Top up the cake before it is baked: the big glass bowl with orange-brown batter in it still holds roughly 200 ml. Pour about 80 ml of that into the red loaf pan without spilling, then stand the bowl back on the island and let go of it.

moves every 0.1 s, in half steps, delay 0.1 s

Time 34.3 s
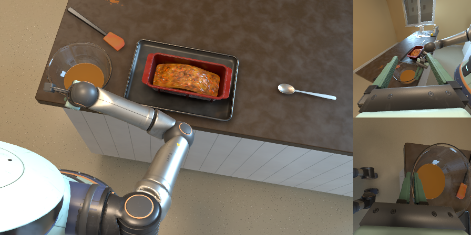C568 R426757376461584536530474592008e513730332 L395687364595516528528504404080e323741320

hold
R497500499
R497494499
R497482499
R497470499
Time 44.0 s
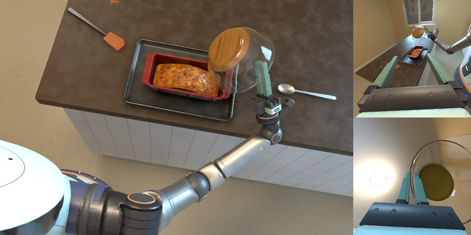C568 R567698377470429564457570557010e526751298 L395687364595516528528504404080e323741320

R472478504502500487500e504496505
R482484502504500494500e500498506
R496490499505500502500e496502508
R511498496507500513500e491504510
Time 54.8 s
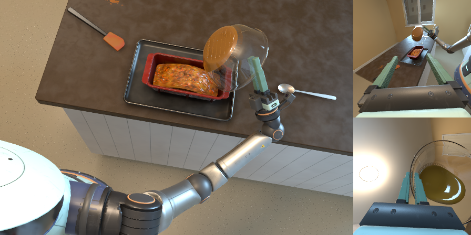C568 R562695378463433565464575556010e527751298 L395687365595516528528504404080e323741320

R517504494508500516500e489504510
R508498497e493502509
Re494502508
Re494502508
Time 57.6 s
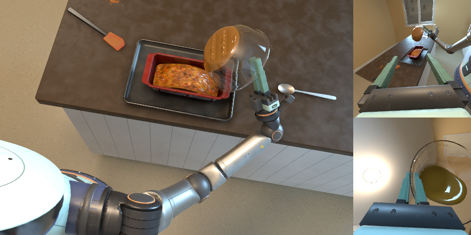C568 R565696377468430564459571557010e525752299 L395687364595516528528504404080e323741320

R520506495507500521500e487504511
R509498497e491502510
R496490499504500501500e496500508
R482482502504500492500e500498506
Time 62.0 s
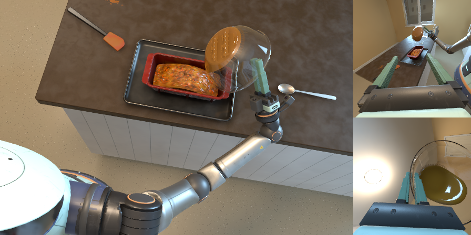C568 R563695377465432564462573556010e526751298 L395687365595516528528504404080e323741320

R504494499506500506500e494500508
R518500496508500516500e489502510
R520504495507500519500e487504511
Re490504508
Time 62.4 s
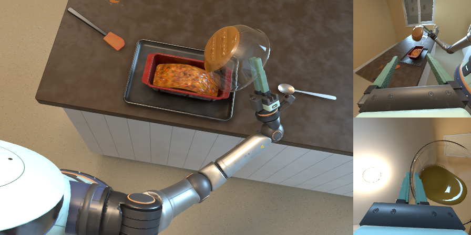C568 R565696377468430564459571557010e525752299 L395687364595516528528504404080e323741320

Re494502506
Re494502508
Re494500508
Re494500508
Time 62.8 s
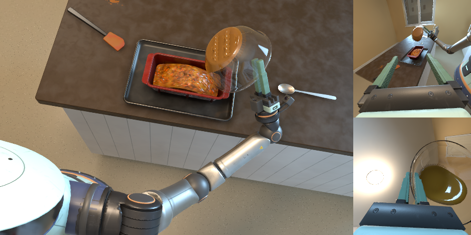C568 R565697377469430564458570557010e525752299 L395687364595516528528504404080e323741320

Re494500508
R504496499505500509500e493502509
R515502495508500516500e489504510
R520506495509500518500e487504511
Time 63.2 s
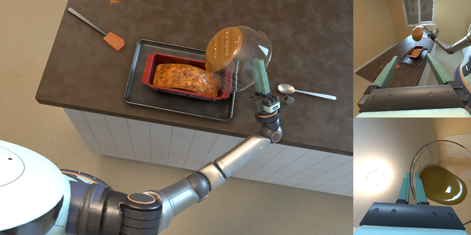C568 R566697377470429563456569557010e525752299 L395687364595516528528504404080e323741319

R512502498507500513500e491502510
R497492499504500505500e494502506
R484482502502500495500e499500504
R473478503502500487500e504498505
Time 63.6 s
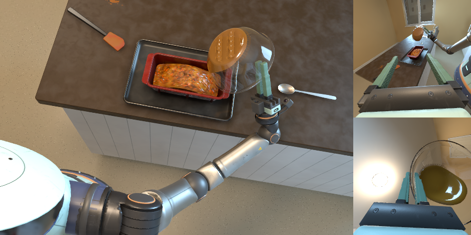C568 R568698376473427563454567558010e525752299 L395687364595516528528504404080e323741320

R472476504501500485500e504496505
R475478502502500489500e501496504
R485484501e498498505
R499494498506500506500e494502506
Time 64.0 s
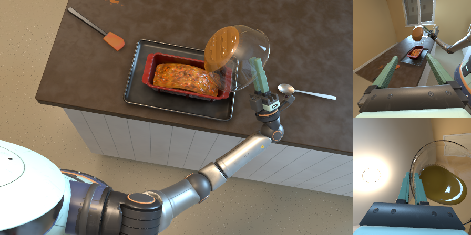C568 R562695377464433564463574556010e526751298 L395687364595516528528504404080e323741320

R516502497507502514500e489504510
R526508495507502521500e485506512
R528510494509500525500e485506512
R523506494508500523500e487506511
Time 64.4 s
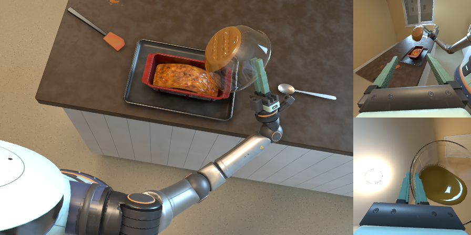C568 R566697377470429563457569558010e525752299 L395687364595516528528504404080e323741320

R513500495e489504510
R497492497503500503500e494502508
R482484502502498495500e500498506
R473476503502500489500e505496507
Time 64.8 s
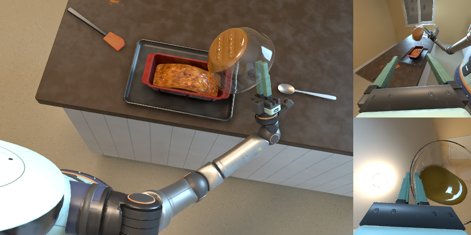C568 R568698376473427563454567558010e525752299 L395687364595516528528504404080e323741320

R472476504501500485500e504494505
R475478502502500489500e504496505
R485486501505500496500e500498506
R500494500506500506500e494502508
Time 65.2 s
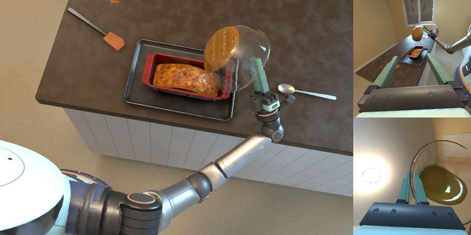C568 R562695377464433564463574556010e526751298 L395687364595516528528504404080e323741319

R516502497505500515500e489504510
R525506493507500521500e485506512
R527510493509500525500e485506512
R523508494508500523500e484506510
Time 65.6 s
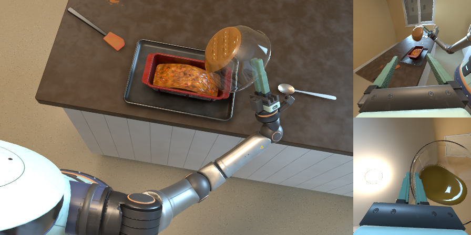C568 R566697377470429563456569557010e525752299 L395687364595516528528504404080e323741320

Re490502508
R497492499503500503500e496500508
R484482502502500495500e500498506
R474476505502500489500e504498505
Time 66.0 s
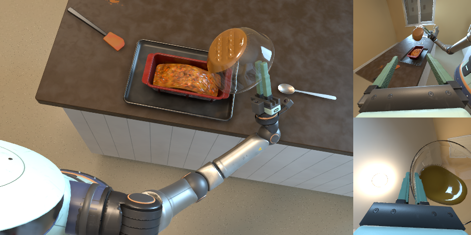C568 R568698376473427563454567557010e525752299 L395687364595516528528504404080e323741320

R470476504503500484500e504496505
R475480502502502489500e505498507
R487484500503502497500e498500507
R499494498504500505500e494500508
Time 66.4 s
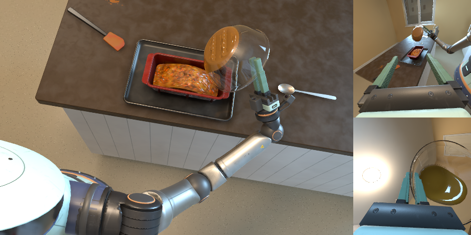C568 R562695377464433565463574556010e526751298 L395687364595516528528504404080e323741320

R515500495507500514500e491502510
R526506495510500522500e487504511
R528510494509500525500e485506512
R523508494507500521500e485506512
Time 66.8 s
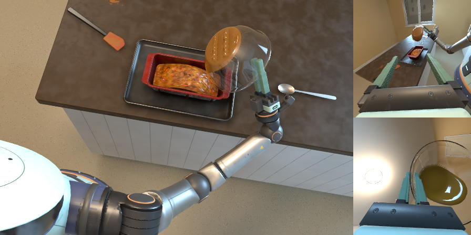C568 R566697377470428563457569558010e525752299 L395687364595516528528504404080e323741320

R511502496505500513500e489504510
R497492499504500505500e494500508
R484482502504500494500e499498504
R473478503502500489500e504498505
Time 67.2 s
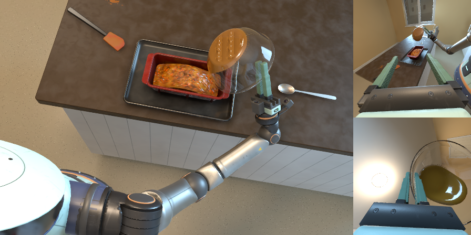C568 R568698376473427563454567558010e525752299 L395687365595516528528504404080e323741320

R470476504501500485500e504496505
R473478503502500489500e504496505
R485484501505500496500e500498506
R500494500504500505500e494502508
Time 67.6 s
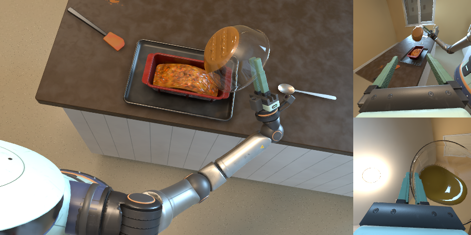C568 R562695377464433564463574556010e526751298 L395687364595516528528504404080e323741320

R516500497505500515500e491504510
R525506493508500523500e485506512
R527510493509500525500e483506512
R523508494507500521500e487504511
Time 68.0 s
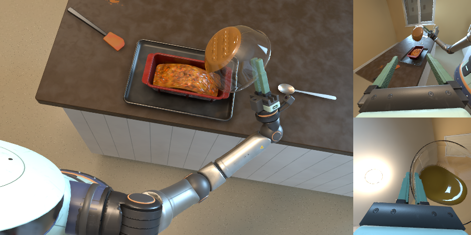C568 R566697377470429563456569557010e525752299 L395687364595516528528504404080e323741320

Re491502510
R497494499506500504500
R484484502504500494500e499498504
R474478505502500489500e503496503
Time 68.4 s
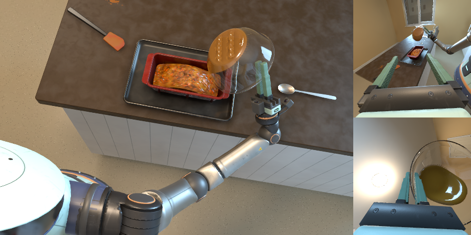C568 R568698376473427563454567558010e525752299 L395687364595516528528504404080e323741320

R470474504501500485500e505496502
R475478502502502489500e501500504
R487486500503502497500e498500507
R500496500504500505500e494500508
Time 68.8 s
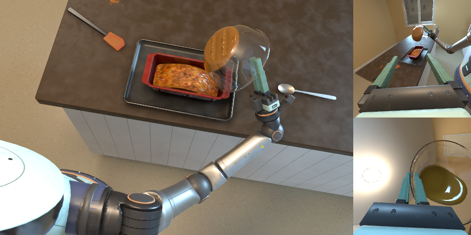C568 R562695377464433565463574556010e526751298 L395687364595516528528504404080e323741320

R515502495507500514500e491502512
R521504495509500518500e488504513
R512500498507500514500e491504510
Re494502506
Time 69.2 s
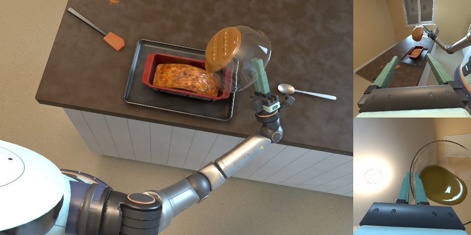C568 R565697377468430564458570557010e525752299 L395687364595516528528504404080e323741320

Re494502506
R499492498e494500508
Re494500508
Re494500508
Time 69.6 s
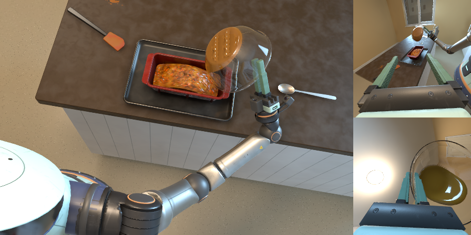C568 R565697377469429563458570557010e525752299 L395687365595516528528504404080e323741320

Re494502508
Re494502508
Re494500508
Re494500508
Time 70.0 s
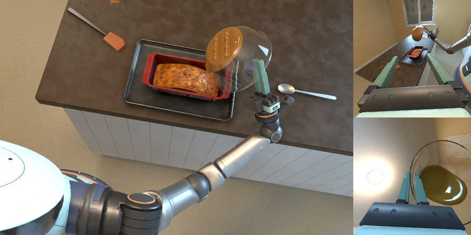C568 R565697377469429563458570557010e525752299 L395687364595516528528504404080e323741320

Re494502508
Re494502508
Re494500508
Re494500508
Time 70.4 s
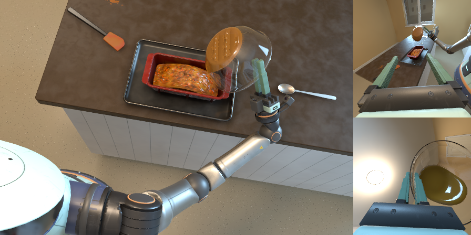C568 R565697377469429563458570557010e525752299 L395687365595516528528504404080e323741320

R509498497506500511500e491502510
R523508494508500523500e485506512
R525512493509500525500e484506510
R518508496507500519500e488504508
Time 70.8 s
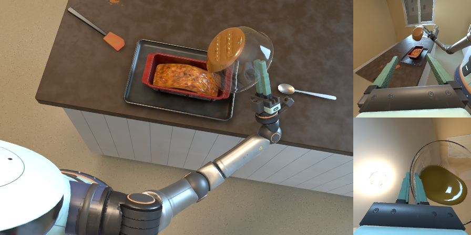C568 R569699376475426562452565559010e524752299 L395687364595516528528504404080e323741320

R506496498505500509500e493502509
R489486500504500499500e496500508
R475476502502500489500e502498506
R468472505500500483500e506496504
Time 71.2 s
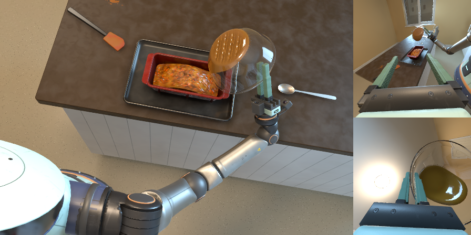C568 R568699376475426562452566558010e524752299 L395687365595516528528504404080e323741320

R464470506500500481500e508494504
R463472504500500483500e506496504
R473480503502500489500e502498506
R485486501505500496500e500498506
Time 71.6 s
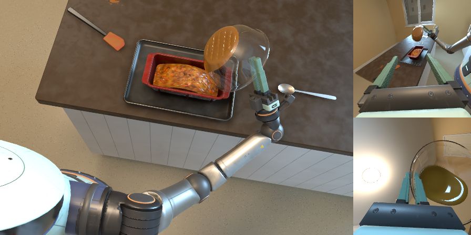C568 R561695378463434565464575556010e527751298 L395687364595516528528504404080e323741320

R502492499506500506500e494500508
R518500496508500516500e489504510
R530510494509500525500e485506512
R537514491508500529500e481508513
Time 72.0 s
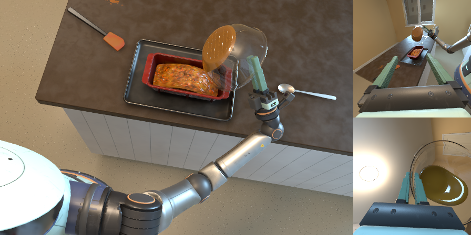C568 R563695377465431564461572557010e526751299 L395687364595516528528504404080e323741320

R535514492508500529500e481508513
R529512492509500526500e483506512
R518506496507500519500e486504509
R504498499505500509500e492502507
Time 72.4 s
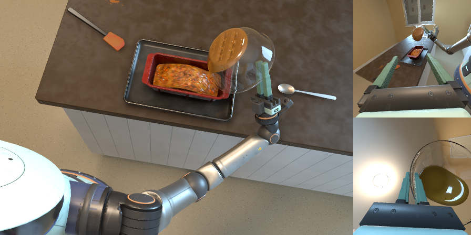C568 R570700376477425562450563559010e523753299 L395687365595516528528504404080e323741320

R489486500504500499500e498500505
R475476502502500489500e501496504
R468470505500500483500e506494504
R462470505501500478500e508494504
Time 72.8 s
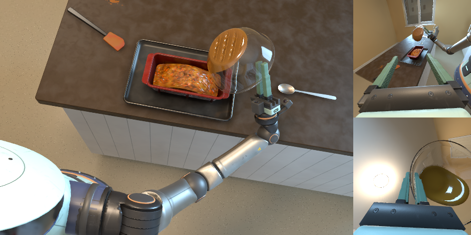C568 R567698377472428563454568558010e525752299 L395687364595516528528504404080e323741319

R463474504502500482500e506496504
R472478504502500487500e503498503
Re498500507
R504494499505502507500e494502508
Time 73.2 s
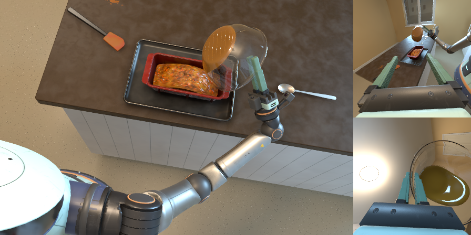C568 R560694378461435565465576555010e527751298 L395687364595516528528504404080e323741320

R518500496508502516500e489504510
R529508492509500525500e485506512
R535514492510500528500e484506514
R533516492510500528500e481506513
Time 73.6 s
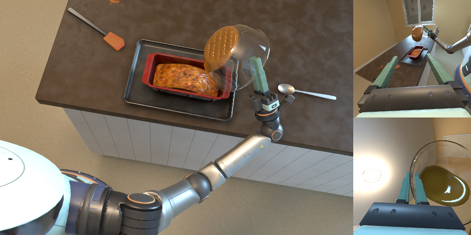C568 R565696377469430564458570557010e525752299 L395687364595516528528504404080e323741320

R529512492509500526500e483506512
R518506496507500519500e487504511
R504498499505500509500e493502509
R489486500504500499500e499500509
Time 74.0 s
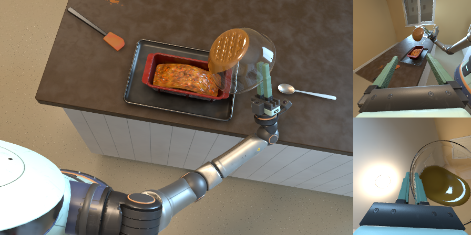C568 R570700376478424562449563559010e523753299 L395687364595516528528504404080e323741320

R477476502502500489500e504496505
R466470506500500481500e507494502
R462470505500500481500e508496504
R463474504500500483500e506498504
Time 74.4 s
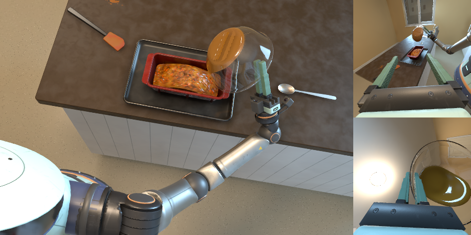C568 R565697377468430564458571557010e525752298 L395687364595516528528504404080e323741319

R473478503502500489500e504498505
R485484501504500494500e500496506
R502492499506500506500e494500508
R518500496508500516500e489504510
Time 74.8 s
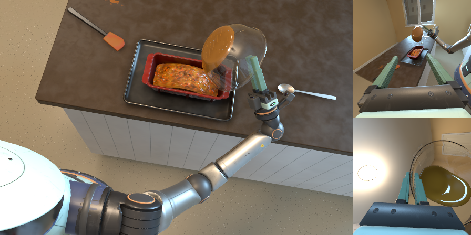C568 R560694378461434565466576556010e527751298 L395687365595516528528504404080e323741320

R530510494509500525500e483506512
R537514491508500529500e481506513
R535516492508500529500e481508513
R529512492509500526500e483506512
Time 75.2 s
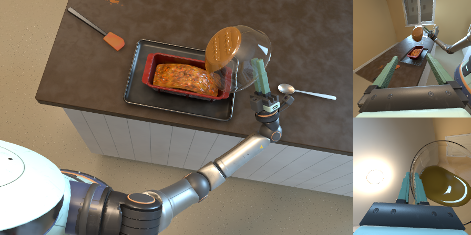C568 R567698377472427563454568558010e524752299 L395687364595516528528504404080e323741320

R518506496507500519500e486504509
R504496499e492502507
R489486500503500497500e498500505
R475476502502500489500e505498507
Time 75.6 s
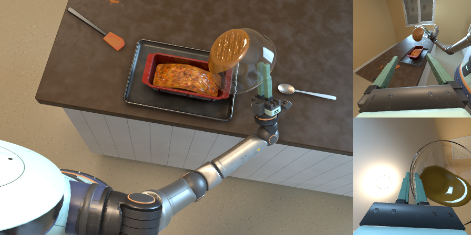C568 R570700376478425562449563559010e524752299 L395687364595516528528504404080e323741319

R468472505502500482500e506496504
R462470507502500480500e507494502
R466474506500500483500e505494502
R472478504502502487500e502498506
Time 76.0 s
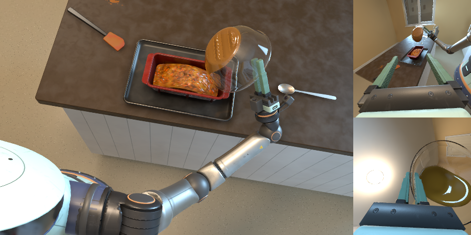C568 R563695378465432564461573557010e526751298 L395687365595516528528504404080e323741320

Re498500507
R501492497506500506500e494502508
R517500494508500516500e491502510
R529508492509500525500e485506512
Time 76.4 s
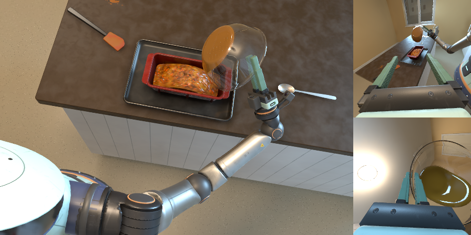C568 R561694378463433564464574556010e526751298 L395687364595516528528504404080e323741320

R526508495508500523500e485506512
R512500498e491502510
Re494500508
R499494496504500505500e494502508
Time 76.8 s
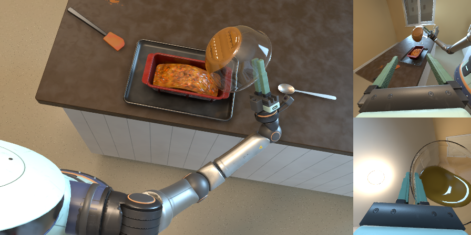C568 R566697377469429563457569558010e525752299 L395687365595516528528504404080e323741320

R499494498e494502506
Re494500508
Re494500508
Re494502508
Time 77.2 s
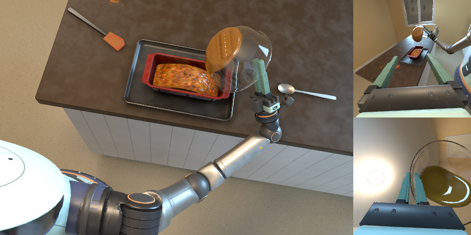C568 R566697377469429563457570557010e525752299 L395687365595516528528504404080e323741320

R506498498505500509500e493502509
R520506495507500519500e487504511
R527510493509500525500e485504512
R520508495507500521500e487506511
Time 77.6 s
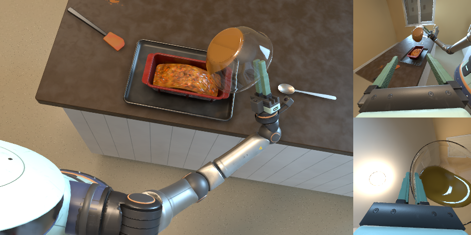C568 R568699376474426563452566558010e524752299 L395687364595516528528504404080e323741320

R508500497506500511500e491502510
R492488501504500501500e496500508
R480476503503500490500e502496506
R468472505500500483500e505496502
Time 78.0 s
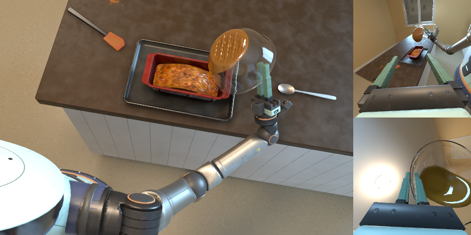C568 R569699376476425562451565559010e524752299 L395687364595516528528504404080e323741320

R463470504500500481500e507496502
R463474504500500483500e505498502
R472476504504500486500e504496505
R482484502504500492500e500498506
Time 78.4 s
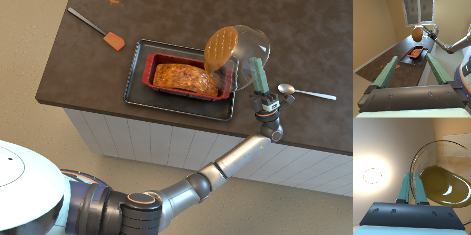C568 R562695378463433565463574556010e527751298 L395687364595516528528504404080e323741320

R497490499505502502500e494500508
R515500495507500514500e489504510
R528508494509500525500e485506512
R534514494508500529500e483506512
